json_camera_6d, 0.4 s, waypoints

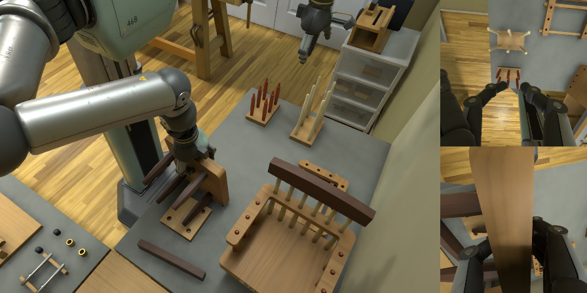R -65 48 802, 9 50 86, 63 -70 34, 20, tips 0 -20 144, 23 18 146, 0 18 146, -23 18 146. L 249 -266 847, 0 61 79, -54 67 -52, 22, tips 0 21 145, 23 -103 129, 0 -19 146, -23 -103 129. Base. Camera 823, 0 -61 -79
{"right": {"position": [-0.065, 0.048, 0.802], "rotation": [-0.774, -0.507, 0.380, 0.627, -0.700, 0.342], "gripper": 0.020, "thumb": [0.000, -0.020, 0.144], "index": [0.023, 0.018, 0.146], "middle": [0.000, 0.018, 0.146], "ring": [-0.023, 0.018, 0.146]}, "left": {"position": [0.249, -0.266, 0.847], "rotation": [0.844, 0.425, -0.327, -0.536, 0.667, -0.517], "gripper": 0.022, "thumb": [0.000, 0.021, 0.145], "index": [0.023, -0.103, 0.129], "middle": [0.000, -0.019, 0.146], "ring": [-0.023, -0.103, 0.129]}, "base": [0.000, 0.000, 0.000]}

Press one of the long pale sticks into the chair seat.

{"right": {"position": [-0.057, 0.021, 0.779], "rotation": [-0.786, -0.497, 0.366, 0.578, -0.801, 0.154], "gripper": 0.005, "thumb": [0.000, 0.011, 0.127], "index": [0.023, 0.000, 0.139], "middle": [0.000, 0.000, 0.139], "ring": [-0.023, 0.000, 0.139]}, "left": {"position": [0.248, -0.266, 0.846], "rotation": [0.844, 0.424, -0.329, -0.536, 0.667, -0.517], "gripper": 0.022, "thumb": [0.000, 0.021, 0.144], "index": [0.023, -0.103, 0.129], "middle": [0.000, -0.019, 0.146], "ring": [-0.023, -0.103, 0.129]}, "base": [0.000, 0.000, 0.000]}
